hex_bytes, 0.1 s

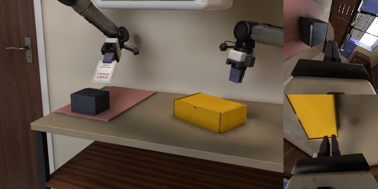R 345 279 1195, -16 99 5, 77 9 64, 9. L -144 252 1396, -22 52 -82, -14 -85 -50, 0. Base. Camera 451, 0 27 96, 100 0 0

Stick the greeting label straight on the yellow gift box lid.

800800800800800800E668CC8268717F3960731FCC800800800
